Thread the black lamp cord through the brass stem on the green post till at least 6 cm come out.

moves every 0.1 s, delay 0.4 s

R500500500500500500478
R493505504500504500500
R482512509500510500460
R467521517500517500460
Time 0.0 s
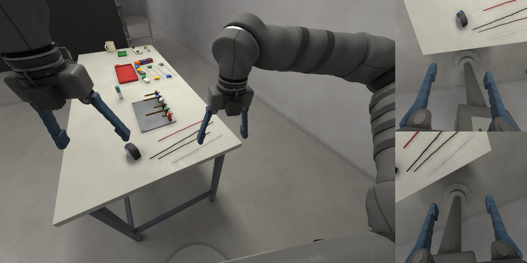C546 R519587329500600500598500517124e602532325 L440569309500600500598500518124e368526274

R455529523500524500460
R447535527500528500460
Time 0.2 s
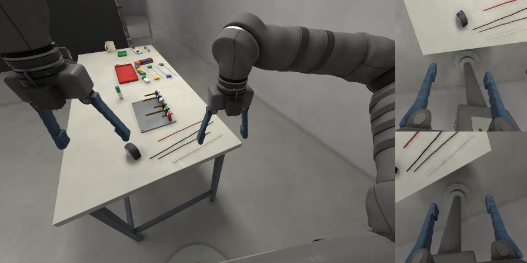C546 R519587329500600500598500517124e602532325 L440569309500600500598500518124e368526274

R442538529500530500460
R440539530501531500470
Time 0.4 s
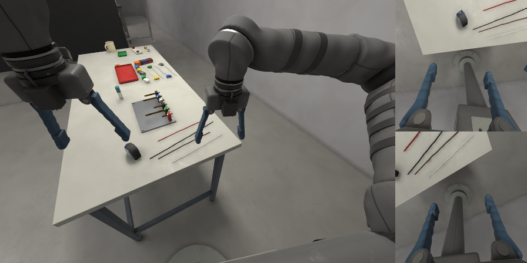C546 R516589330500600500599500512113e601533326 L440569309500600500598500518124e368526274

R439540530501532500472
R440540530501532501500e441533513
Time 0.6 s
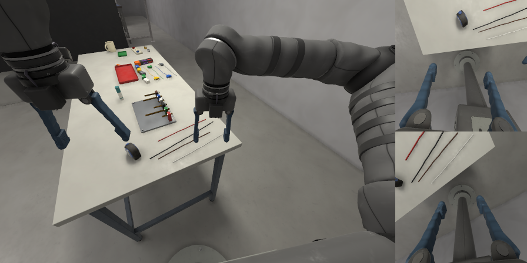C546 R509594334500600500600500499076e594535330 L440569309500600500598500518124e368526274

R440540530501532501500e441534508
R441540530501532501500e441534504
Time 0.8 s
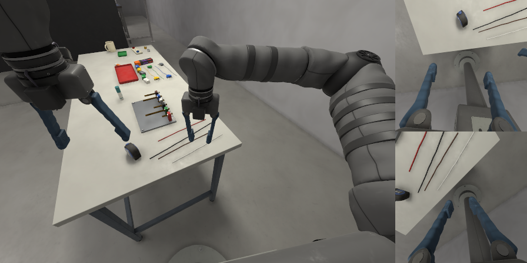C546 R500600338501600499598499482037e585539333 L440569309500600500598500518124e368526274

R442542529502532501500e441533500
R449541526502528501500e447532497
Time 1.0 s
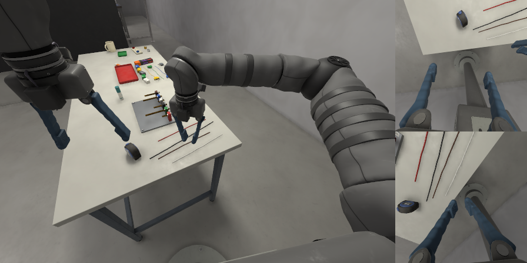C546 R491606343501600499594499466015e576542336 L440569309500600500598500518124e368526274

R458540521502522501500
R467537517501516501500
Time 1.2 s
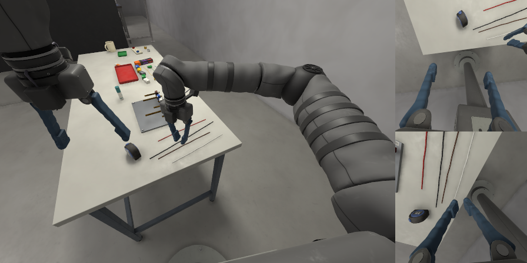C546 R481612348501600499587499450014e566548338 L440569309500600500598500518124e368526274

R473536514501511501500
R481528510501508501500
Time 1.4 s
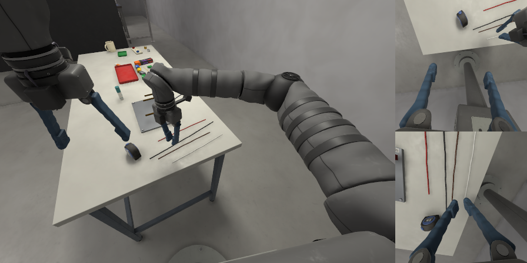C546 R472618352501600499577499436014e556553338 L440569309500600500598500518124e368526274

R488518506
hold
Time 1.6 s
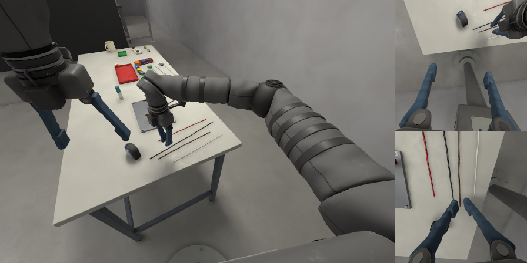C546 R466625355501600499568499427014e548557338 L440569309500600500598500518124e368526274

hold
hold
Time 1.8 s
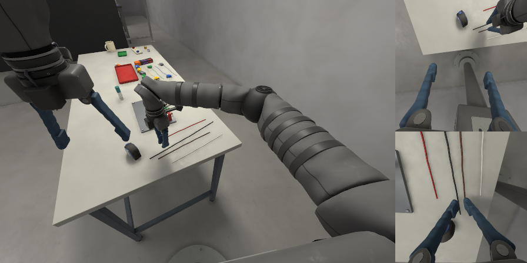C546 R462630357501600499564499423014e543561337 L440569309500600500598500518124e368526274

hold
R500501500
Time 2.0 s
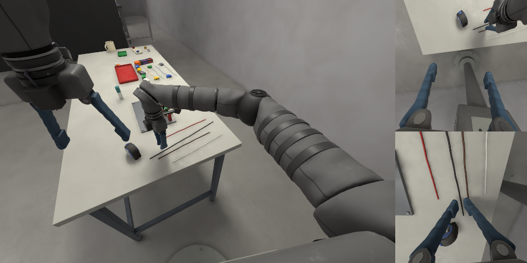C546 R460633358500600499562499421014e540563336 L440569309500600500598500518124e368526274

R500508500
R500516501500499500500
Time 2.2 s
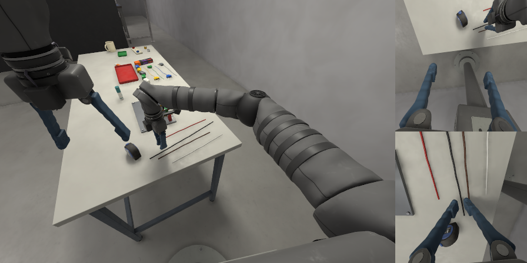C546 R460633358500600500562500421014e540564336 L440569309500600500598500518124e368526274

R500521501
R500522501
R499520500
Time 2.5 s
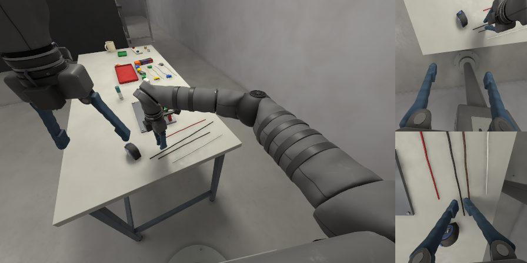C546 R459634358500600500562500421014e540564336 L440569309500600500598500518124e368526274

R500519500
R499516500
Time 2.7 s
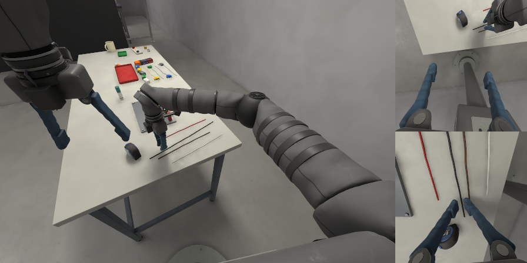C546 R459636358500600500562500422014e540565335 L440569309500600500598500518124e368526274

R500513500
R500508500
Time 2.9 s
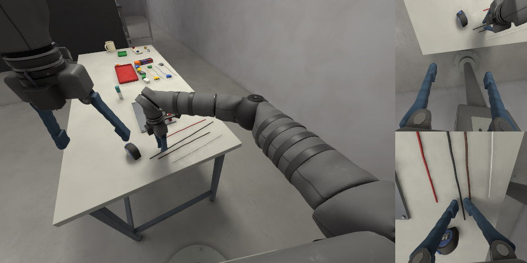C546 R459640359500600500562500422014e539567335 L440569309500600500598500518124e368526274

hold
hold
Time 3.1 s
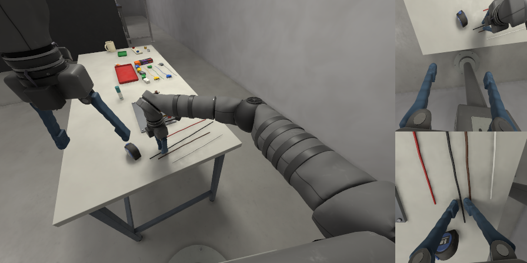C546 R459643358500600500562500422014e539569335 L440569309500600500598500518124e368526274

R500505500500500500493
R500505500500500500493
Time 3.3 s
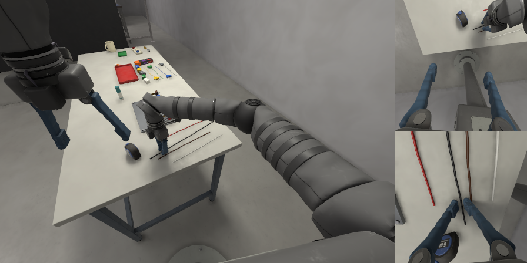C546 R459644359500600500562500422014e539570334 L440569309500600500598500518124e368526274

R500505500500500500493
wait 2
R500504500500500500494
hold
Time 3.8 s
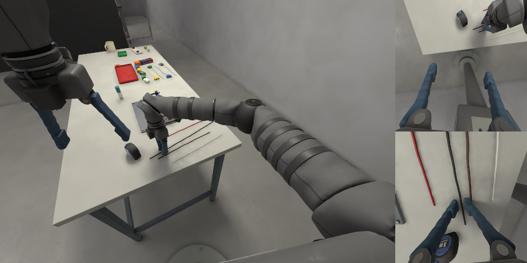C546 R459644359500600500562500422014e539570335 L440569309500600500598500518124e368526274

hold
hold
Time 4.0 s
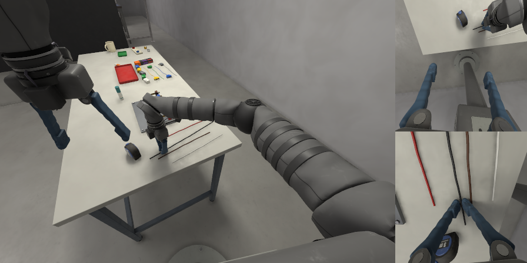C546 R459644359500600500562500422005e539570335 L440569309500600500598500518124e368526274

hold
hold
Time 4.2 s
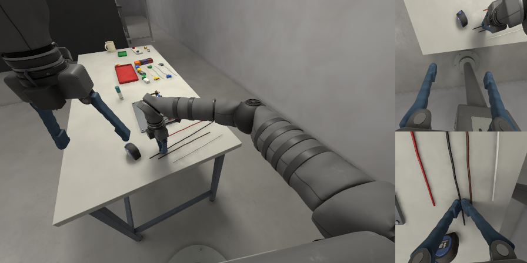C546 R459645359500600500562500422002e539570334 L440569309500600500598500518124e368526274

hold
R503490504
R506477509502501501500
R510461517503501502500e515480506
R513453523504502503500
R516455535506503504500
R519463547509504506500
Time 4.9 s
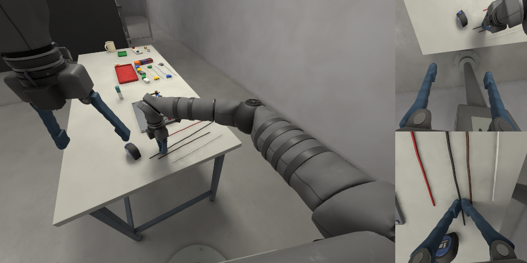C546 R459644359500600500562500422002e539570335 L440569309500600500598500518124e368526274

R521475558512504507500
R523487567513505508500
